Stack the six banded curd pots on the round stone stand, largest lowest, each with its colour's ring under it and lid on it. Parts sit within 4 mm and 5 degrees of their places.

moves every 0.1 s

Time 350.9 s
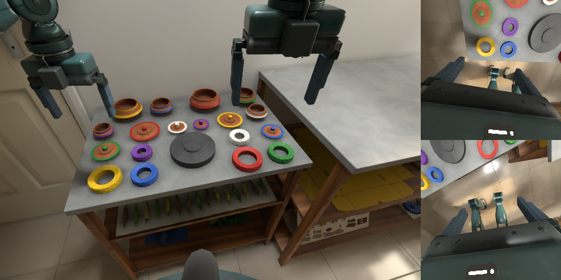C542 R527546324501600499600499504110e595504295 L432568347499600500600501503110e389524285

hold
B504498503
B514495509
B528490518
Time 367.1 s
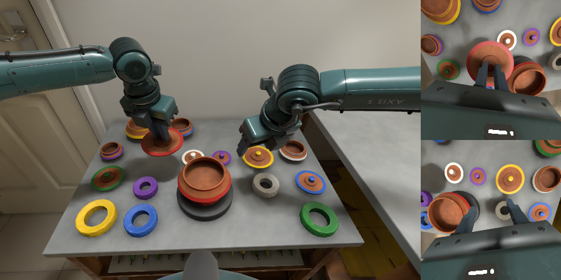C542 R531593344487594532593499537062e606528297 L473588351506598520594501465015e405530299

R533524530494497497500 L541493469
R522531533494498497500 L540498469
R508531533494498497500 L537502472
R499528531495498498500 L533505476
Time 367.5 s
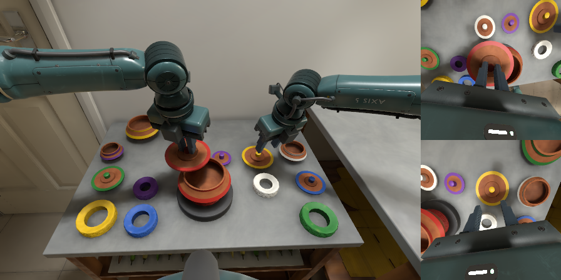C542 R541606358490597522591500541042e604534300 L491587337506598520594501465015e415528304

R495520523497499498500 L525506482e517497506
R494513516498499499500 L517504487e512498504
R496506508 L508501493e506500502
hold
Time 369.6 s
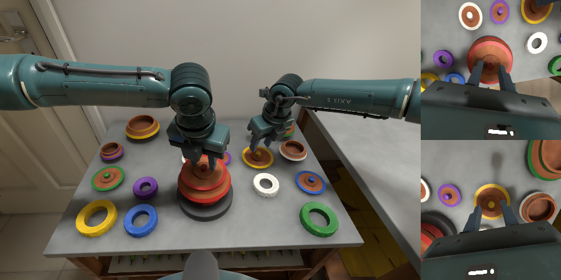C542 R539612365491598518591500542042e597538305 L498591331507598520593501465035e420529306

L473484493500503500540
R499500500 L462491491500504500540e462494482
L456500488500505500540e456499477
L455510487500505500540e457507475
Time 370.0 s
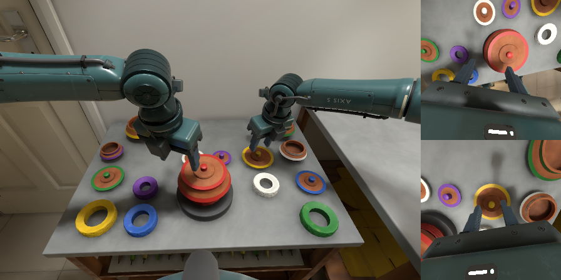C542 R539612365491598518591500542042e596538305 L483586327508598520591501459072e405527299

L456517488499505500538e461511474
L459522489499505500500
L459525490500505500500
L460525490500504500500
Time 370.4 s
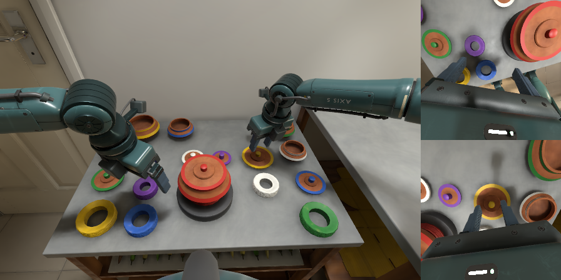C542 R539612365491598518591500542042e596538305 L464596323510598519588500452108e387533286

L460525489500504501500
L459524489500505501500
L459522490500505500500
L462519490500504500500
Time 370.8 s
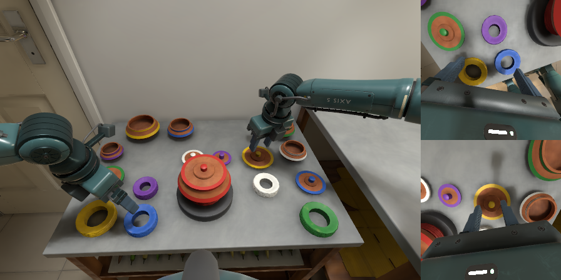C542 R539612365491598518591500542042e597538305 L445606318511598518584501446110e375539269

L465517491500504500500
L473513494500503500500
L482508496
L492503498
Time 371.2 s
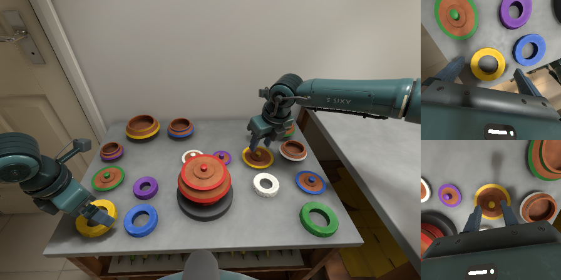C542 R539612365491598518591500542042e597538305 L433612315512598518581501442110e370542257

L498501499
L500500500
hold
L500502500
L500511500500501500500
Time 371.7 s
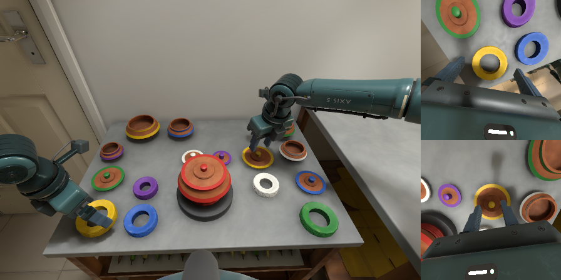C542 R539612365491598518591500542042e596538305 L432613315512598518582501442110e370542257

L499521500e503502507
L499522501
L500516501
L500509499
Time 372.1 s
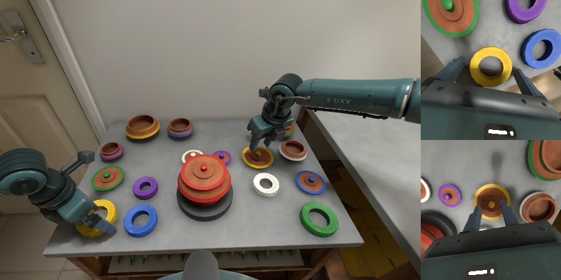C542 R539612365491598518591500542042e596538305 L432621315512598517581501441110e371543259

L500503500
hold
L500500500500500500460
L500500500500500500460
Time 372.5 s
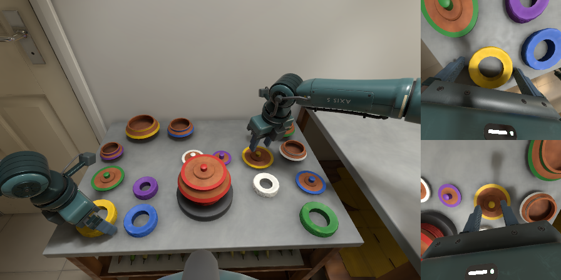C542 R539612365491598518591500542042e596538305 L432622315512598517581501441105e371543259

L500500500500500500460
L500500500500500500460
L500500500500500500460
L500500500500500501490
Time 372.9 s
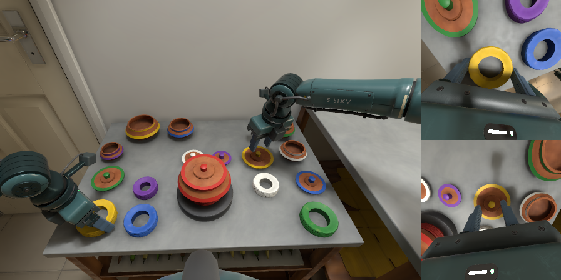C542 R539612365491598518591500542042e596538305 L432622315512598517581501441089e371543259

L500499500500500501490
L500493500500500500490
L501485500
L508475502
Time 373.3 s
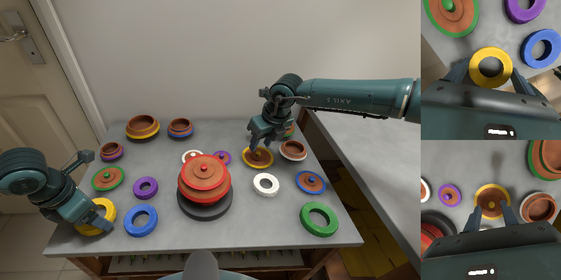C542 R539612365491598518591500542042e596538305 L432619315511598517581501441089e371543258

L517468505
L527467508
L536468510
L541471511e521485539
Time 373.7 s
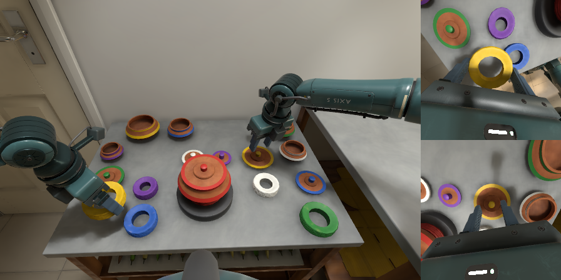C542 R539612365491598518591500542042e596538305 L444604318511598518581501441089e375539268

L543473512e525482540
L544473511
L544474511
L544477511
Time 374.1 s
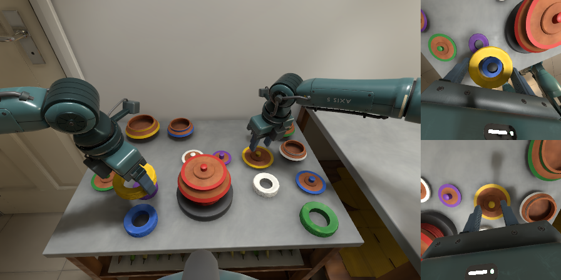C542 R539612365491598518591500542042e596538305 L463592323511598518581501442089e387532285

L546479511
L547484511
L548488512e544490528
L545496511e541492523
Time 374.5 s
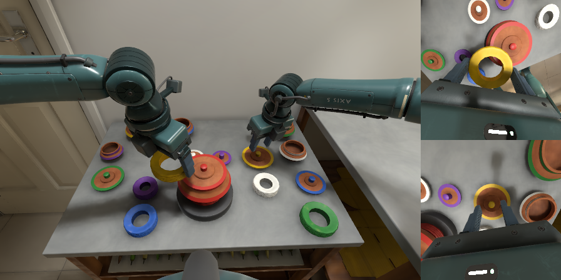C542 R539612365491598518591500542042e596538305 L484585328511598517581501442089e405527299

L540501511
L530505508
L519504505
L509502503
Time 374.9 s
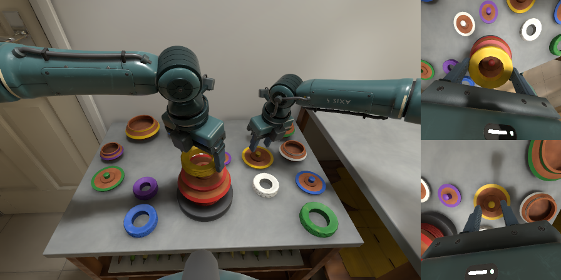C542 R539612365491598518591500542042e596538305 L498586331512598517581501442089e418527305

L503501501
hold
hold
hold
hold
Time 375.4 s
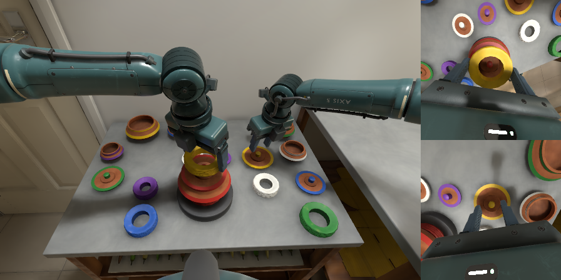C542 R539612365491598518591500542042e596538305 L499587331512598518581501442089e419527305

L499507500
L499514500
L500516500
L500514500
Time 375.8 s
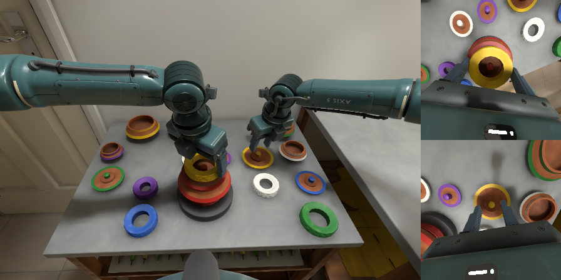C542 R539612365491598518591500542042e596538305 L499592331512598518581501441089e419530306

L500510500
L500507500500500500517
hold
hold
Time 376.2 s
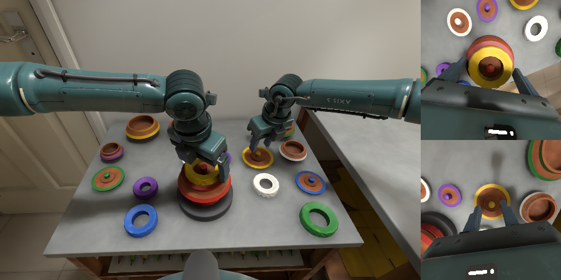C542 R539612365491598518591500542042e596538305 L499595331512598518581501441106e419532306

L500500500
L500498500
L500488500
L498477502500500500504e498486497
